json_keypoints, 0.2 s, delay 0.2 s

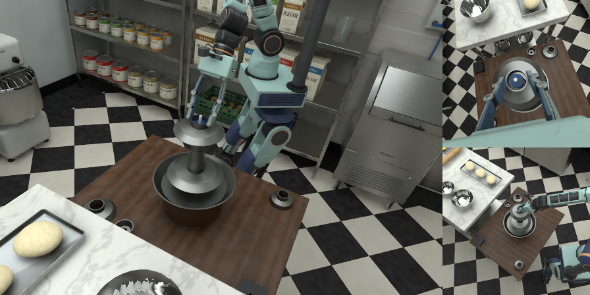R 374 431 383, 32 41 -85, 79 -61 0, 54. Base. Camera 537 1191 866, -24 -76 -60, -97 21 12
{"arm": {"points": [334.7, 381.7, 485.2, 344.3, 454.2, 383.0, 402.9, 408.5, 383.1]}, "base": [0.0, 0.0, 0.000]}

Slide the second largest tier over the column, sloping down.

{"arm": {"points": [333.7, 380.8, 424.0, 348.7, 449.2, 322.0, 396.5, 411.8, 322.0]}}
